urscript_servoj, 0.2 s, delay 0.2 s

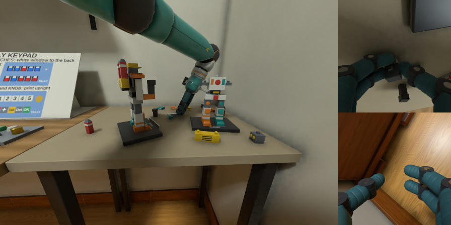R joints 41 -11 146 44 86 23 88, -127 -243 275, -62 -1 -78, 52 74 -42, 25, tips 0 -22 145, 12 21 147, -12 21 147. L joints 120 19 -101 32 -80 99 -144, 626 108 805, -14 40 -91, -99 -2 14, 9, tips 0 13 144, 12 -10 144, -12 -16 146. Torso joints 370. Base. Head 16 17. Camera 183 26 938, 92 27 -29, 28 -96 0
servoj([0.7208, -0.1999, 2.5545, 0.7615, 1.5049, 0.4092, 1.5382]) # right
rq_move(204) # right
set_thumb([0.000, -0.022, 0.145]) # right
set_index([0.012, 0.021, 0.147]) # right
set_middle([-0.012, 0.021, 0.147]) # right
servoj([2.0976, 0.3253, -1.7678, 0.5644, -1.4017, 1.7214, -2.5061]) # left
rq_move(236) # left
set_thumb([0.000, 0.013, 0.144]) # left
set_index([0.012, -0.010, 0.144]) # left
set_middle([-0.012, -0.016, 0.146]) # left
set_torso([0.370])
set_base([0.000, 0.000, 0.0000])
set_head([0.2835, 0.2989])

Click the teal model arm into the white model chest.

rq_move(203) # right
set_thumb([0.000, -0.021, 0.146]) # right
rq_move(255) # left
set_thumb([0.000, -0.007, 0.135]) # left
set_index([0.012, 0.004, 0.138]) # left
set_middle([-0.012, 0.008, 0.135]) # left
set_head([0.2820, 0.2999])
